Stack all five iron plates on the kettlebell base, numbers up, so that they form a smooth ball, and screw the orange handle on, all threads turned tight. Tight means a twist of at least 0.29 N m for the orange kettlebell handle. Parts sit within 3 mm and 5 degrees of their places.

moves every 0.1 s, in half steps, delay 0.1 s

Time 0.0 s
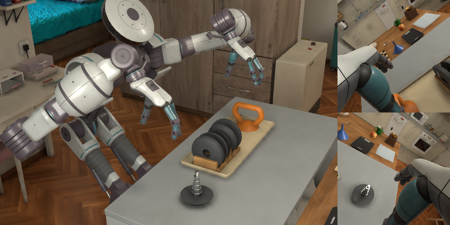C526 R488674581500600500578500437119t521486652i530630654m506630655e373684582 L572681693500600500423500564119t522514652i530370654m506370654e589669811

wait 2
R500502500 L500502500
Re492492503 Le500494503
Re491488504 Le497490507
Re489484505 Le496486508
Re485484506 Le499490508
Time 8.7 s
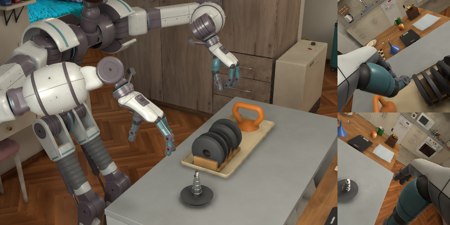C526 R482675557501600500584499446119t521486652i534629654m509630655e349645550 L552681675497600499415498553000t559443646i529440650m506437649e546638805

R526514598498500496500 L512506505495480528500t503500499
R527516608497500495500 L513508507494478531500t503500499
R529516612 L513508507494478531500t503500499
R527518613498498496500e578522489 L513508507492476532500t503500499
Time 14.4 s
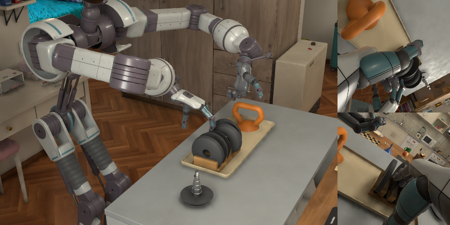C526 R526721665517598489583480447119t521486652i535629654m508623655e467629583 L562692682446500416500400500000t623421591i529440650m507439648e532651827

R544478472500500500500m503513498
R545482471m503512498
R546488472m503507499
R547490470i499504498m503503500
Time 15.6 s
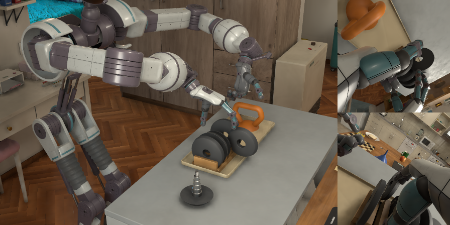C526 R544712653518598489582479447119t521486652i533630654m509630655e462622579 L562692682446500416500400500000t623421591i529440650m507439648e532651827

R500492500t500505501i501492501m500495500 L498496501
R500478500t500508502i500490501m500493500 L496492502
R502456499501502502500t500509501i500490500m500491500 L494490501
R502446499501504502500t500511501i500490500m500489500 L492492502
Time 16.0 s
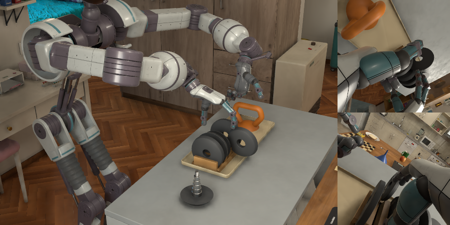C526 R544710653517598489582480447109t522492653i534620655m509624655e461620578 L562691682446500416500400500000t623421591i529440650m507439648e531651828

R505454497500510500500t500511500i500489500m500489500 L494494501
R509472495503518501500t500510500i500489500m500489500
R514488492503528501500t500510500i500489500m500489500
R519494489505534502500t500510500i500489500m500489500
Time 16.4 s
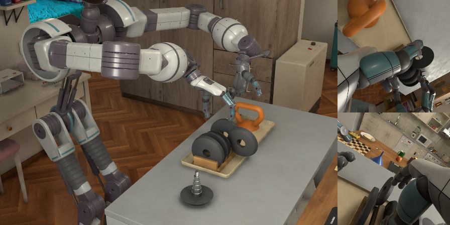C526 R545701653516598489577481439082t522505654i534606655m509610655e462617580 L561690682446500416500400500000t623421591i529440650m507439648e531651828

R519498489505538502500t500509500i500489500m500489500
R520496487505540502500t500509500i500489500m500489500e531508531
R518496488503540501500t500509500i500489500m500489500
R520494487503538501500t500509500i500489500m500488500
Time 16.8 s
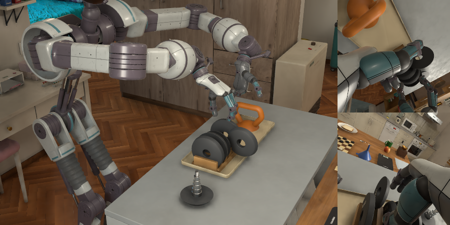C526 R549701650512599490561485422061t522515654i534594655m509598655e467619584 L561690682446500416500400500000t623421591i529440650m507439648e531651828

R518496488504538503500t500509500i500489500m500488500
R520496487504538503500t500510500i500494500m500489500
R520498487503538501500t500511500i500494500m500495500
R520496487504538500500t500511500i500497500m500495500e523494530
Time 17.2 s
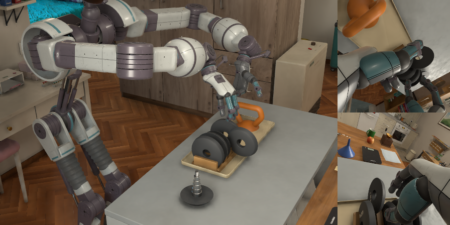C526 R553700648508599490535488407034t522528654i534581655m509582655e473622590 L561691682446500416500400500000t623421591i529440650m507439648e531650828

R520496487505538502500t500507498i500494499m500495499e525478537
R520494487504538503500t500501500i500499500m500498500e521462539
R518496488504538503500t500502500e522466540
R518496488504538500500i500502500e518466538
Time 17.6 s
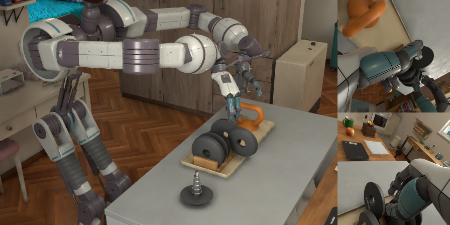C526 R556699645505600492509492401022t522535653i534577655m509578654e477616598 L561690682446500416500400500000t623421591i529440650m507439648e531650828

R519496485504538500500e521476539
R519494485505538502500e517486532
R519496485505540502500e517490532
R519496485505538502500e519488535
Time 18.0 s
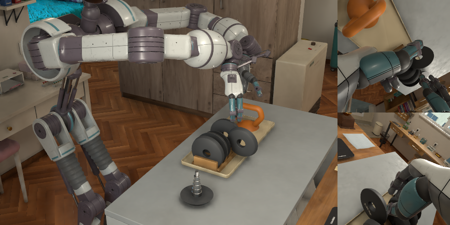C526 R560698642502600495482496402021t522537654i534579654m509579655e481613604 L561691682446500416500400500000t623421591i529440650m507439648e531650828

R520494487504538503500e518496533
R518496488505538502500e516508525
R516498487504536500500e514508522
R516498487503532501500e511506521
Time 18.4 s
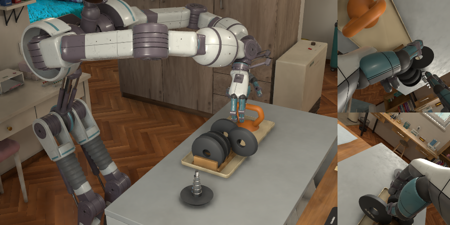C526 R564697640500600498459498409021t522537654i534579654m509579655e483613609 L561690683446500416500400500000t623421591i529440650m507439648e531650828

R511498492503524501500
R506498494503516501500
R504498498
hold
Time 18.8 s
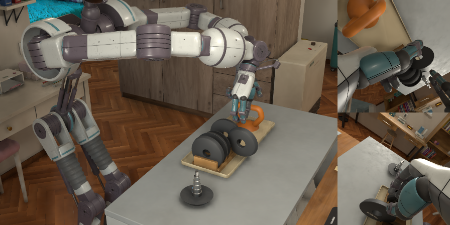C526 R566697639500600500443500418021t522537654i534579654m509579655e485614612 L561691682446500416500400500000t623421591i529440650m507439648e531650828

L500500500
hold
hold
R500512500e502518495
R498526501e500528491
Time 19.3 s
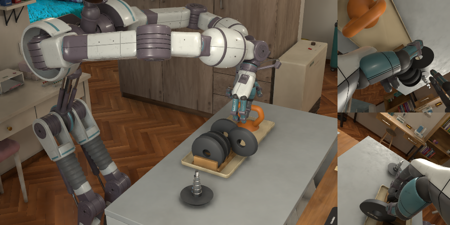C526 R566697639500600500443500418021t522537654i534579654m509579655e485615612 L561691682446500416500400500000t623421591i529440650m507439648e531650828

R497550504500498500500
R497558504e504544495
R497560504e504548495
R498550501
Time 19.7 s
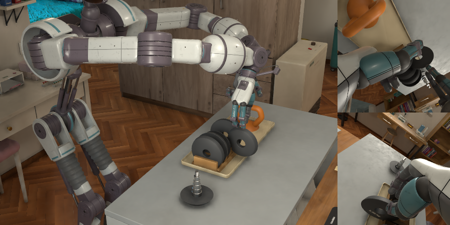C526 R566707639500600500443500418021t522537654i534579654m509579655e486624611 L561691682446500416500400500000t623421591i529440650m507439648e531650828

R500536500
R498530501
hold
R500506500
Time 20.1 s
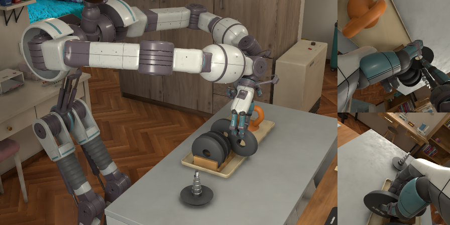C526 R566714639500600500443500418021t522537654i534579654m509579655e487628611 L561690682446500416500400500000t623421591i529440650m507439648e531650828

hold
R500502500500498500500
hold
hold
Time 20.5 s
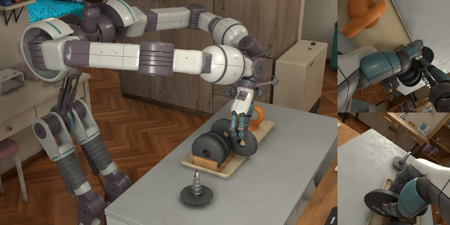C526 R566714639500600500444500417021t522537654i534579654m509579655e487628611 L561691682446500416500400500000t623421591i529440650m507439648e531650828

Rt499504500i500497500m500496500
Rt499506500i500496500m500495500
Ri500496500m500494500
Rt500506500i500501500m500500499
Rt501506498i500498499m500497498
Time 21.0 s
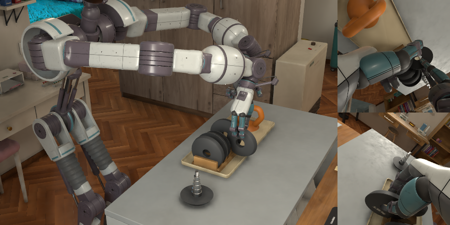C526 R565714639500600500444500417014t521541654i534576655m509575655e487628611 L561691682446500416500400500000t623421591i529440650m507439648e531650828

Rt502518494i499492498m500491496
Rt504528488i498486495m499485493
Rt504531487i497485495m499484493
Rt504531487i497485495m499484493
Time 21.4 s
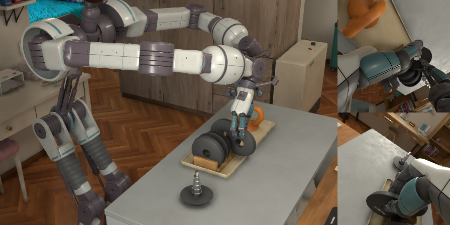C526 R566715639500600500444500417010t521544653i534574654m509574654e487628611 L561691682446500416500400500000t623421591i529440650m507439648e531650828

hold
hold
R500498500
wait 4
R500496500
hold
hold
R500490500
R501484502
R499476503
R497468506
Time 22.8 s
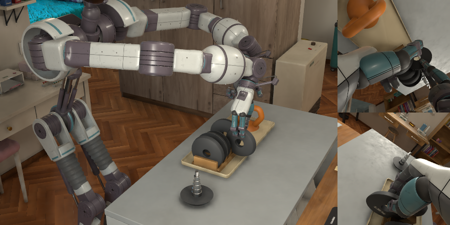C526 R566713639500600500444500417010t521544653i533574654m510574655e487627611 L561691682446500416500400500000t623421591i529440650m507439648e531650828

R486466512e496464500
R474460519e494448501
R458458527500498500500e490446494
R450460534e484460484
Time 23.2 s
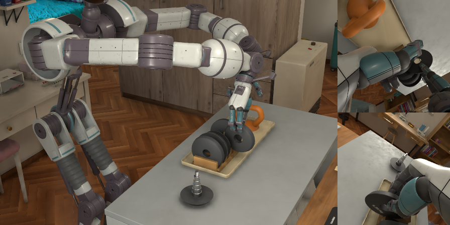C526 R561707643500600500445500417010t521544653i533574655m510574655e485619610 L561690682446500416500400500000t623421591i529440650m507439648e531650828

R447464536501498502500e488470486
R455456529501498502500e486456492
R465448524e489432508
R475442516e488438507
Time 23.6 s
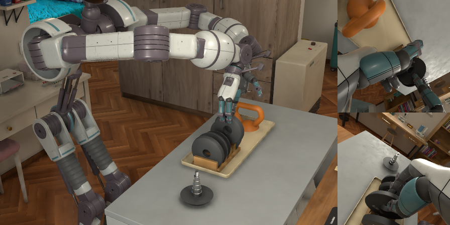C526 R552701649500600500446500416010t521544653i533574655m510574655e483610609 L561691682446500416500400500000t623421591i529440650m507439648e531650828

R485428510e483442502
R492418502e485444501 L497500499
R494404497e478420514 L492498490
R489400492e472422506 L484502479
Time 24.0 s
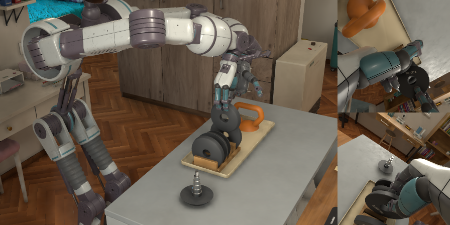C526 R550687650500600500446500416010t521544653i533574655m510574655e479598610 L561691682446500416500400500000t623421591i529440650m507439648e531650828

R478398485e465428494 L472496461
R464408476e458436482 L460498444
R451416465e443416483 L454498432
R442418461e435418476 L451498427
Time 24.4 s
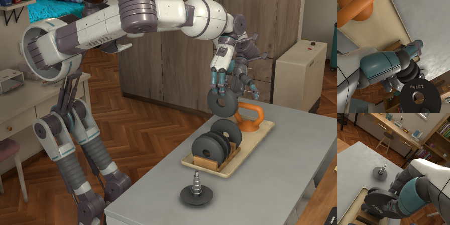C526 R544669646500600500446500416010t521544653i533574655m510574655e471583608 L554691671446500416500400500000t623421591i529440650m507439648e535652823

R440426460e435434469 L451498427
R444436464e441456464 L449498428
R456446469e452464474 L451498427
R466456475e461476478 L451500427
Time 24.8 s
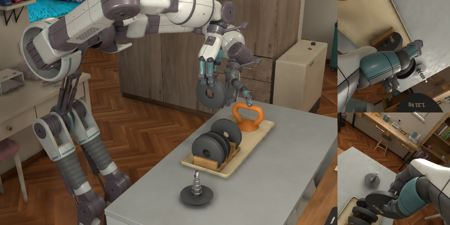C526 R533657638500600500446500416010t521544653i533574655m510574655e459573601 L544690656446500416500400500000t623421591i529440650m507439648e540654813

R476468486e474484485 L455498429
R485478492e484490491 L458498436
R492484498e492492498 L467498452
Re497498499 L477502471
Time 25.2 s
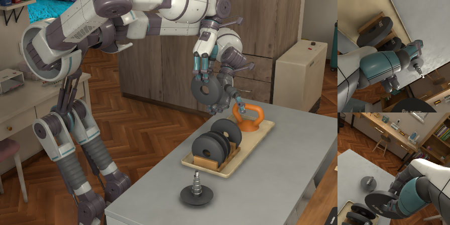C526 R530654636500600500446500416010t521544653i533574655m510574655e455571599 L537690644446500416500400500000t623421591i529440650m507439648e545656805

L491498487
hold
hold
hold
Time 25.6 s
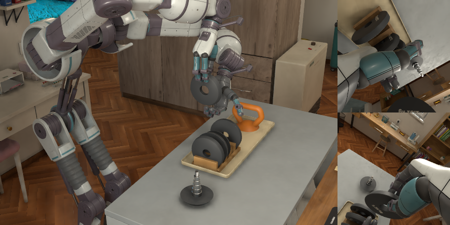C526 R529654636500600500446500416010t521544653i533574655m510574655e455571599 L535690641446500416500400500000t623421591i529440650m507439648e546656801

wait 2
R498492501
L497498504
R496492502
hold
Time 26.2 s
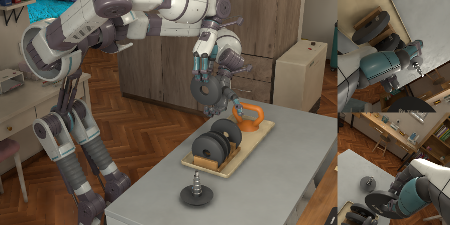C526 R529654635500600500446500416010t521544653i533574655m510574655e455571599 L535690642446500416500400500000t623421591i529440650m507439648e546656802

hold
hold
L495500496
L491500487
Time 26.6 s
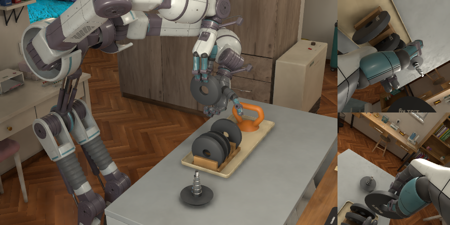C526 R529654636500600500446500416010t521544653i533574655m510574655e455571599 L534690641446500416500400500000t623421591i529440650m507439648e546656801

L482502476
L475500463
L469492455
L467480452
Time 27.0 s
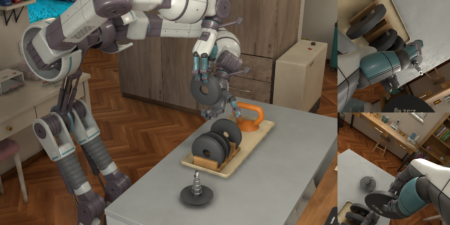C526 R529654636500600500446500416010t521544653i533574655m510574655e455571599 L531690636446499416500400500000t623421591i529440650m507439648e548657798

L474466464e515482465
L483454477
R497490499502498499500 L492450490
R496492493505500497500 L497458495
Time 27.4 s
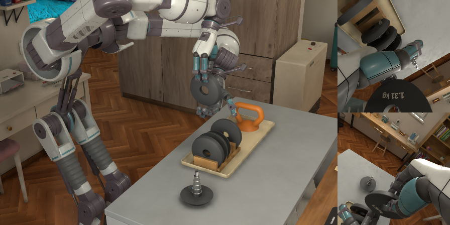C526 R529654635500600500446500416010t521544653i533574655m510574655e455571598 L527682629446500416500400500000t623421591i529440650m507439648e551654790

R489492472515502490500 L501476490500502500500
R480494447524502485500e431512424 L502494478
R474498428530504479500e413522406 L502506470500506500500i501502499
R471502422531508478500e403532402 L501508465502508499500i501503499
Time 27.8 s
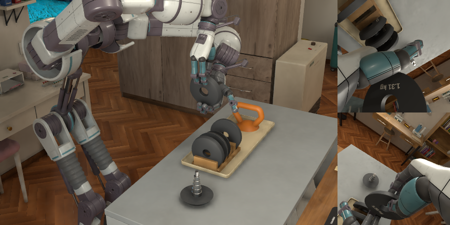C526 R527655628509599514446516418010t521544653i533575655m510574655e444574586 L527680626445500417501400500000t623421591i529439650m507439648e552654786

R470504425533510477500e400542404 L501506465500510500500
R472506429531510478500e397546411 L501504465499510498500i500504499
R472510431530512477500e391548418 L504504466501512497500
R470512432530514477500t504530488i499485494m498483492e394552428 L504502461503512496500i499503498
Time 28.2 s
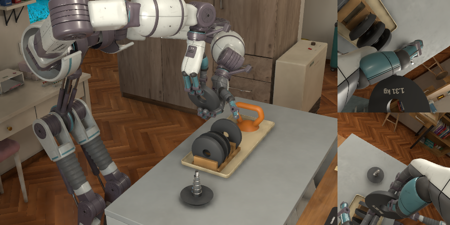C526 R523657614525591533445542428010t521544653i533575655m510575655e424583567 L528681618438500421500400500000t623421591i530441650m507439648e554656776

R469518430528516476500e397556436 L502504458513514491500i498503498
R469520430524516478500e398560442 L500502454522514481500i498502498
R469522435523516479500e403556452 L502500453525516475500i499501499
R469526439519516481500i497487495e411552462 L500502454526516472500i500501499
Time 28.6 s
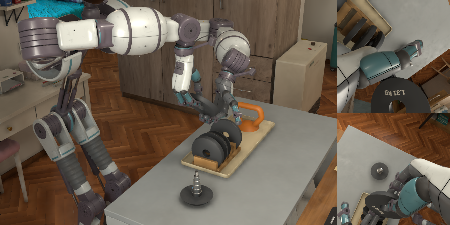C526 R519661603541580544445560441010t521544653i535574654m510575655e408591558 L528683610432513428491401490000t623421591i528441649m507439648e556653765

R471530443515518482500e419552469 L501504456526516472500i502501500
R473532446513518486500e428546476 L503502455526516472500
R475536450511518487500e435542481 L503504455523516471500i501503499
R476538452509516488500e439544483 L502506453523516471500i500506498m499503498
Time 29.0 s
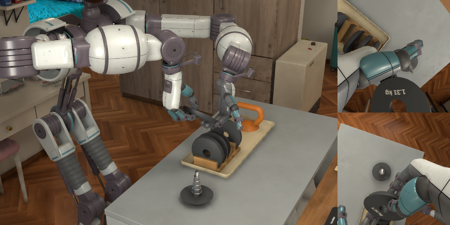C526 R514669591556569546447572456010t521545653i534575654m510576656e389604550 L528686600429540442469408474000t623421591i530438650m507438649e557640740

R475542454509516488500e440540487 L502506453522516470500i500508497m499504497
R476548456508516489500t506528488i497485494m498481490 L498512455521514468500i499510496m500505496
R480550459506516490500 L499508457520514466500i498511495m501506496
R480556463506514490500 L499512460520514466500i498511494m502507495
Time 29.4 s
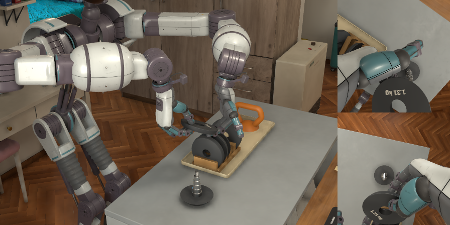C526 R511677581566561544449579467010t521547652i535577655m510578656e378612548 L529690592434562457448422466000t623421591i530441650m506439648e553631721

R483562468506512490500t506525490i497482494m498478489 L499516460520512466500
R486568471508512489500 L497518461519510464500i500508495m501506496e462456414
R488574474508510486500t506523491i496480492m497475487 L495524466518508465500i500505497m500505497e461458421
R488576477507508487500 L494530469517508468500i500503498m500504498
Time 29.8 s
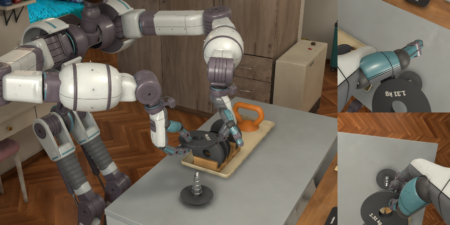C526 R509689575574553542454585475010t521549651i535579656m510580658e371619547 L529696585446578470432438462000t623421591i529443648m507440647e548626708

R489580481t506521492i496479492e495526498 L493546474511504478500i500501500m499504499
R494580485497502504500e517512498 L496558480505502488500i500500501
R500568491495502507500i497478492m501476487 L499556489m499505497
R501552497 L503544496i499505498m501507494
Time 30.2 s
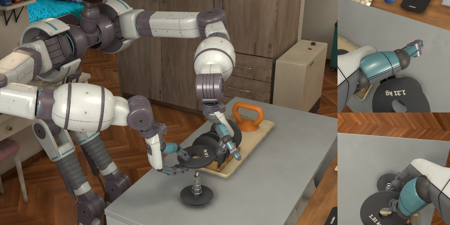C526 R508706571578547541458588478011t520548651i535579656m507580658e368627546 L529709580455586478423450460000t623421591i530437652m505437650e541628695

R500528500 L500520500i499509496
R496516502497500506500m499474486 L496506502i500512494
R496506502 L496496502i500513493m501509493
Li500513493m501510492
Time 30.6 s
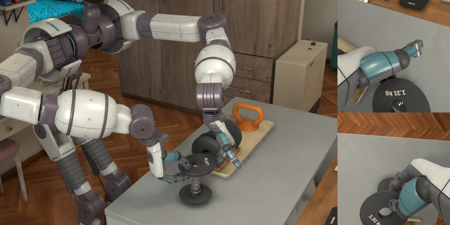C526 R508710570578548541458588478011t521548651i536579656m512580657e369628546 L529714580455586477423450460000t623421591i530440650m506438649e541630694

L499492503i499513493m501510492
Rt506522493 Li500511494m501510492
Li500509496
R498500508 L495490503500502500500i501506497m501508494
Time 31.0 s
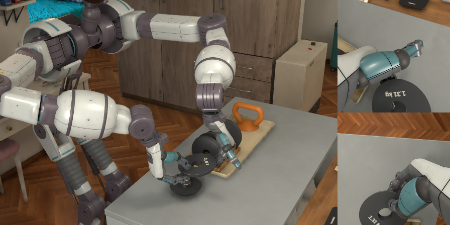C526 R508710570578548541458588478011t521547651i536579656m513580657e369628546 L529714580455586477423450460000t623421591i532444648m509440647e541630694

R494500515498504505500 L492488507500504500500i498502499m498507495
R488500527498510505500t507522493m495473485 L487488514500510500500i499500500m498506496
R481498540497518506500 L483488523499516498500i499498501m498506497
R474498553497522506500m494472484 L478490530500522500500i498498501m500507497
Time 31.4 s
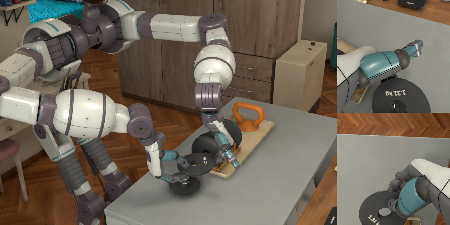C526 R505711574580548536456588481012t523547652i536579656m515579657e366628546 L527714582454587480421450465000t623421591i531439650m509438649e543630697

R471496559498524505500 L475490534500524500500i498501500e512484526
R471498559498524505500m492472483 L475490534500524500500i498506498m499510494
R474498557497524504500 L474490532500524500500i499511495m500512491
R478500548498520505500m495474485e515488499 L479492528500520500500i500515492
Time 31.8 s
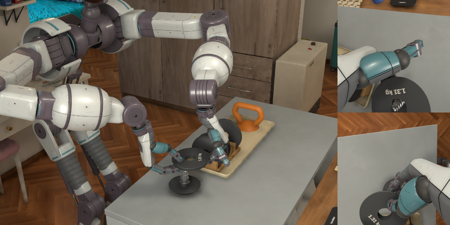C526 R500710584585548522453588488012t523545652i535579656m505576655e364628547 L523714589452587487416450478000t623421591i528435652m507439649e545628702

R485500535500514504500t505525491m503480490 L483490519500514500500i501515492
R494500519t503525491m504483491 L490490510500508500500i501515492
R500500509t501525491m500480490 Li500514493m502505496
R502500504498502505500 Li499512494m501501498
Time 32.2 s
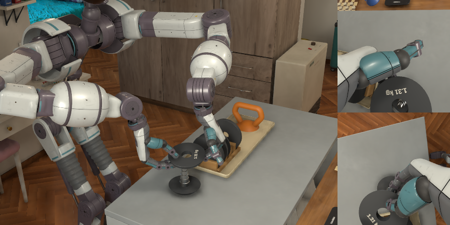C526 R497710589586548517453588491012t527545653i535580656m509576655e364628547 L521714592451586490415450484000t623421591i529440649m505443646e546629704

R504500503 L496490500i500511495m501498500
Li501510496m501495502
R504500503t500524491 Li500509497m501494504
R501504506 L495496503i499509497m502494504
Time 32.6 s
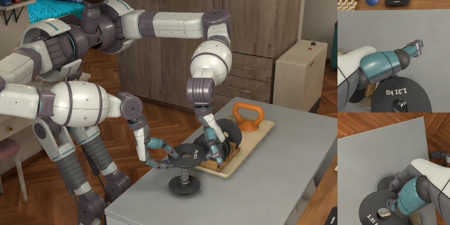C526 R497710589586548515453588491013t525545652i535579656m507577656e364628547 L521714592450586491415450484000t623421591i531439651m507438648e546629704

R498510508 L491504505i498511496m501497503
R495516512 L490512508i499513494m500502500
R495522512t500524492m501478488 L489516508i498515492m499504498
R498532508 L490520508e499504498
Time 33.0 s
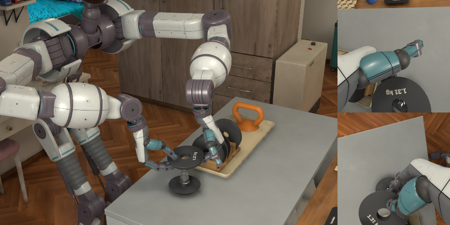C526 R496714590586548515453588491013t525545652i535579656m507577656e364629547 L520717593450586491415449484000t623421591i530437651m507437650e547630704

R500544504t499523492 L493526504i499515492m499502498e498506496
R503550501m498476487 L494534501m499504497
R502556504 L494542501i500514492m499505496
R504554503 L496542500i498514492m500507494
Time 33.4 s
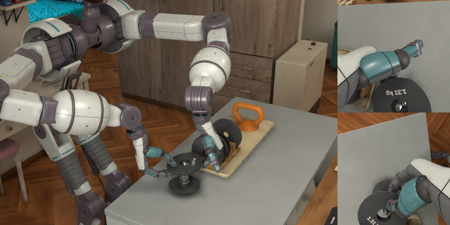C526 R496722590587548515453588491013t524545652i535579656m511579657e366631546 L519723594450586491415449484000t623421591i531440650m506437649e546632704

R504552503499498507500 L496540500m501509494
R502546504t499523492m496474486e535504497 L496540500m502510493e495518491
R502536504 L496536500i498512494m502511494
R504528503 L496528500i498510496
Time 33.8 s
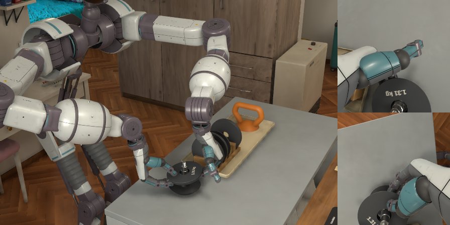C526 R496732590586548516453588491013t522545652i535579656m505578657e369635546 L519734593450586491415449484000t623421591i531443648m506441647e546639703

R504520503t501523492m502476487 L496522500i498507497m501508497
R506512503t503530488i497480493m504481491 L496514500i498504499m499503499
L496510500i499502499m499500500
R507504501 Li499500499m500496501
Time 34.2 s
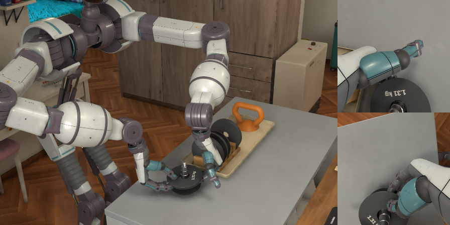C526 R495734591586549516452587491013t524544653i536579655m509577656e370636546 L519739594450586490415450484000t623421591i530441650m507442647e545642702

Li498501498m499494501
Li499503497m498494500
Li500507496
Li502511494m500500499
